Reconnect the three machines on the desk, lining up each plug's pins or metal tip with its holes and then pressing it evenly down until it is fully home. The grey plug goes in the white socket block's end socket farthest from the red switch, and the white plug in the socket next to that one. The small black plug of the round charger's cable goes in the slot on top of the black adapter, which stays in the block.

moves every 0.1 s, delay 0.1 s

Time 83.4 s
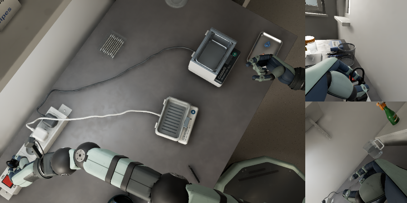C576 R572712327405494470470516594017t513518604i513561605m505536562r492534555e696715317 L405731263434560546552492585005t516476605i513453606m506462553r492464547e513681244

L501501497500505500500
L501501498500506500500
L501502498500506500500
L501502499500503500500
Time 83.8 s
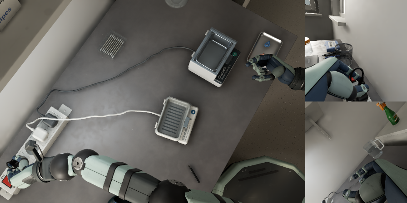C576 R572712327405494470470516594017t513518604i513561605m505536562r492534555e696715317 L404731262438560551559493580005t516476605i513453606m506462553r492464547e513679240

L502503499500499500500
L502504500500497499500
L502504500500496499500
L502504500
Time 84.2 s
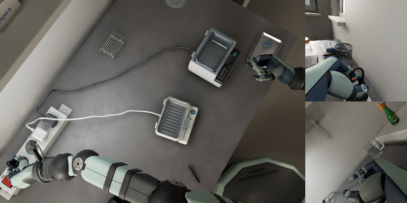C576 R572712327405494470470516594017t513518604i513561605m505536562r492534555e696715317 L405731263436560549556493582005t516476605i513453606m506462553r492464547e513680241

hold
hold
L501505499
hold
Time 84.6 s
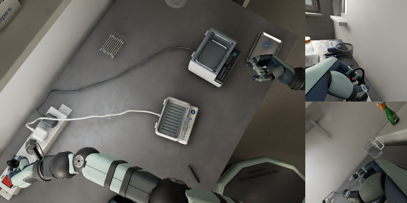C576 R572712327405494470470516594017t513518604i513561605m505536562r492534555e696715317 L405731263436559549556493583006t516476605i513453606m506462553r492464547e513680242

L502506498
L502507498
hold
hold
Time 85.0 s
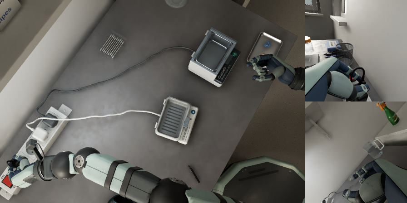C576 R573712327405494470470516594017t513518604i513561605m505536562r492534555e696715317 L405732263436559549556493583006t517476605i513453606m506462553r492464547e513680242

L501506499
hold
hold
L502503499
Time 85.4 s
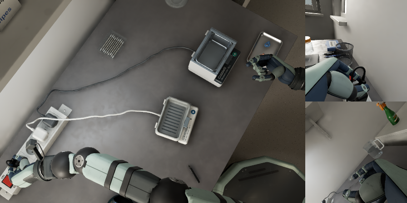C576 R572712327405494470470516594017t513518604i513561605m505536562r492534555e696715317 L405732263436559549556493583006t517476605i513453606m506462553r492464547e513681242

L502501499
L501499499
L501498499
L501498500
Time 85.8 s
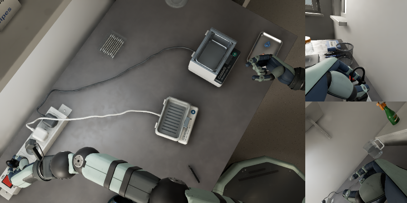C576 R572712327405494470470516594017t513518604i513561605m505536562r492534555e696715317 L404732263436560548556492583006t516476605i513453606m506462553r492464547e513680242

L500498500
L500499500
hold
hold
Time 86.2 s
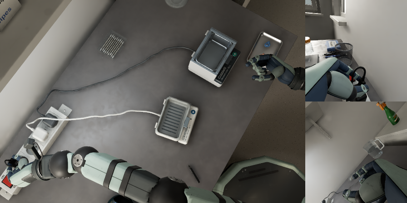C576 R572712327405494470470516594017t513518604i513561605m505536562r492534555e696715317 L404731263436560548556492583005t515476605i513453606m506462553r492464547e513681242

L503499498
L504500497
L503500496
L501500497
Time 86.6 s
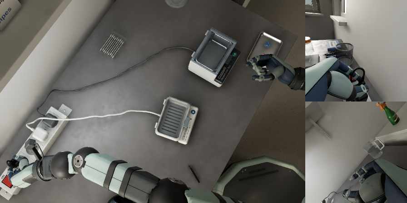C576 R572712327405494470470516594017t513518604i513561605m505536562r492534555e696715317 L405732262436560549556492583005t515476605i513453606m506462553r492464547e513679241

L500499497
L500499497
L501499497
hold
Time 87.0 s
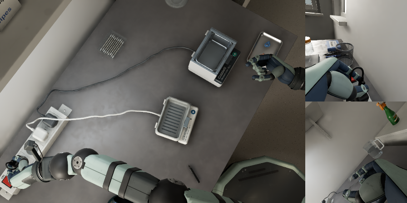C576 R572712327405494470470516594017t513518604i513561605m505536562r492534555e696715317 L404732262437560549556492583005t515476605i513453606m506462553r492464547e513680241

hold
hold
L501500498498500501500
L502501499497500502500
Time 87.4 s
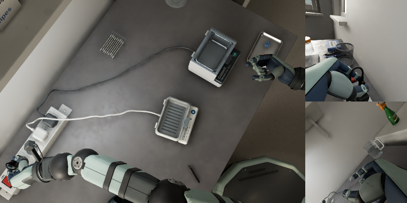C576 R572712327405494470470516594017t513518604i513561605m505536562r492534555e696715317 L404732262436560548556493583005t516476605i513453606m506462553r492464547e513680241

L502501500496500503500
L502502499496500503500
L502503499497500502500
L502503499497500501500
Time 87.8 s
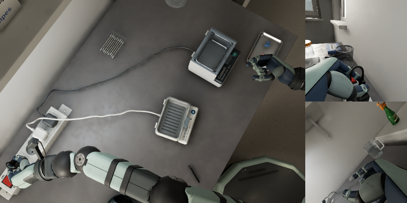C576 R572712327405494470470516594017t513518604i513561605m505536562r492534555e696715317 L404732262434560545556499583005t517476605i513453606m506462553r492464547e513680243

L502504499
L501505499
L501505499499500500500
hold
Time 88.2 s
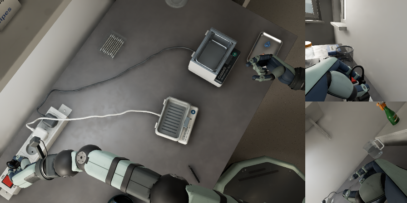C576 R572712327405494470470516594017t513518604i513561605m505536562r492534555e696715317 L404733262433560544556502583005t517476605i513453606m506462553r492464547e513681244

hold
L502503499
L502503500
L502503500
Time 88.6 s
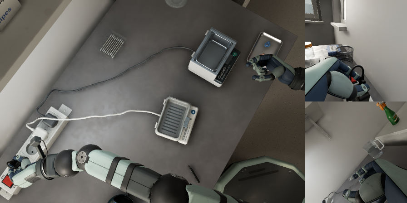C576 R572712327405494470470516594017t513518604i513561605m505536562r492534555e696715317 L405733263433560544556502583005t517475605i513453606m506462553r492464547e513681244

L503503500
L503503500
L502504500
hold
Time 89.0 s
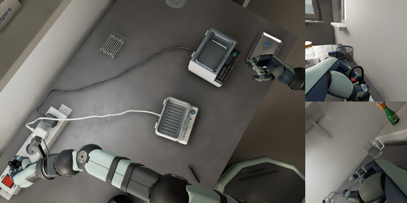C576 R572712327405494470470516594017t513518604i513561605m505536562r492534555e696715317 L405733263433560544556502583005t517475605i513453606m506462553r492464547e513681244

L501504500
hold
hold
L502501499
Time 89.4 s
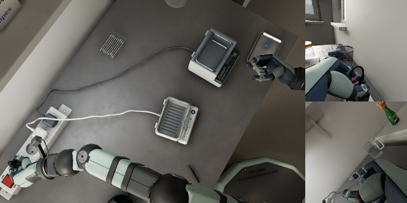C576 R572712327405494470470516594017t513518604i513561605m505536562r492534555e696715317 L405733263433560544556502583005t517475604i513453606m506462553r492464547e513682244

L502498498r500499500
Lt496490498i501507497m500500502r500500502
Lt497497499i500498499m500501505r500502505
L502499499t496502500i499491500m500502507r500501506
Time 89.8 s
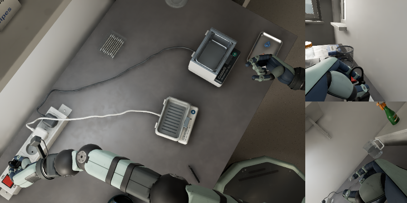C576 R572712327405494470470516594017t513518604i513561605m505536562r492534555e696715317 L405733263434561544556502583006t516476605i513452606m506462555r492465549e513680244

Li499491500m500501507r500501505
Lt496502500i499492500r500501505
Li500497500r500501503
Lm499500502
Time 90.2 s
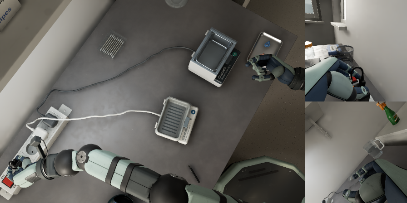C576 R572712327405494470470516594017t513518604i513561605m505536562r492534555e696715317 L405733262434561544556502583013t512479605i513443605m506463562r492466555e513680244

hold
L501494500
L501489501t500500499
L501487501t501499500
L501488501
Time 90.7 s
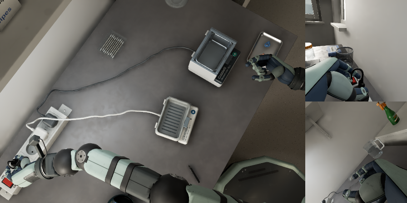C576 R572712327405494470470516594017t513518604i513561605m505536562r492534555e696715317 L405730263434561544556502583012t512478604i513443605m505464563r492466555e514679244

L501492500
hold
Lm501500500
Lt501498500i500502500
Lt500494500i500505500
Li500505500
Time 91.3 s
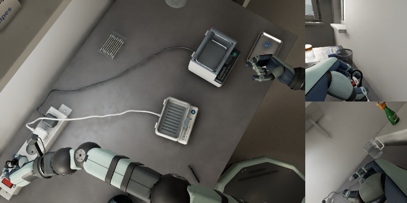C576 R572712327405494470470516594017t513518604i513561605m505536562r492534555e696715317 L405728263434561544556502583011t513477605i513444606m506464563r492466555e514678244

Lt500495500i500506500m499500500
Lt500498500i500503500
Lt501494498i501506498m500500499r500500499
Lt501490497i502510497m500500497r500500498
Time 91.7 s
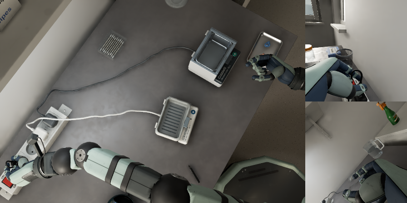C576 R572712327405494470470516594017t513518604i513561605m505536562r492534555e696715317 L405728263434561544556502583002t513472605i513450606m505464563r492466555e514678244

Lt501488496i502511496r500500497
Lm500500497
Lm500500497r500500498
Lr500500498
Lm500500497r500500498
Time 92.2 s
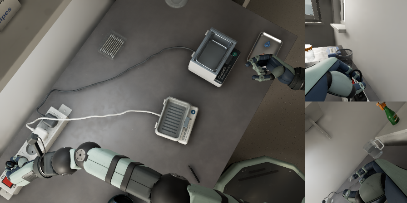C576 R572712327405494470470516594017t513518604i513561605m505536562r492534555e696715317 L405728263434561544556502583000t513468604i514455604m505463558r492466551e514678244

Lr500500498
Lm500500497r500500498
hold
Lm500500498r500499498
hold
hold
Lm500499499r500499499
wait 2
L501501498
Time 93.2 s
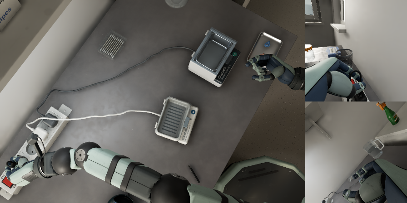C576 R572712327405494470470516594017t513518604i513561605m505536562r492534555e696715317 L405728263434561544556502583000t513468604i514455604m505462553r492465547e514678244

L501504498
L502506498
L502508498
L501511498
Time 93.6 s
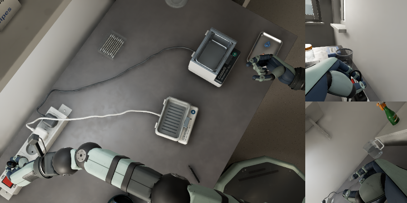C576 R573712327405494470470516594017t513518604i513561605m505536562r492534555e696715317 L405729263433560544556502583000t516467603i514455604m505462553r492465547e514680244

L500512498
L501514498
L501517498
L501519498
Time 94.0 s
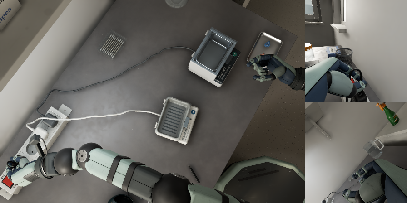C576 R573712327405493470470516594017t513518604i513561605m505536562r492534555e696715317 L405730263432559544556502583000t517467603i515455604m505462553r492465547e514681244

L500520498
hold
hold
L500516497
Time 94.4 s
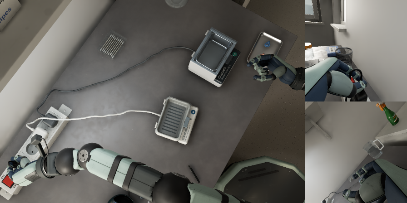C576 R573712327405493470470516594017t513518604i513561605m505536562r492534555e695715317 L405731263432559544556503583000t517467603i515456603m505462553r492465547e513682245

hold
hold
L500511497
L500506497
L500501497
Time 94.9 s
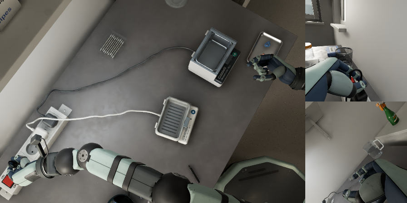C576 R573712327405494470470516594017t513518604i513561605m505536562r492534555e696715317 L405731263433559544556502583000t517468603i515456603m505462553r492465547e514681244

L501497497r500499499
L501497497t497496498i500501499m500500501r500500501
Lt498504500i499493501m500503504r500501504
L502498497t497509501i498488502m500501508r500502506
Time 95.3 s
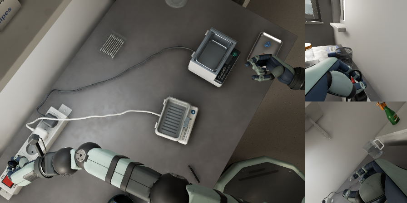C576 R572712327405494470470516594017t513518604i513561605m505536562r492534555e696715317 L404730263434561544556502583000t515469604i514455603m505463554r492465548e514680244

Lt497509501i498488502
Lt498508501r500501505
Lt498506500m500500502
L502499500m500500502
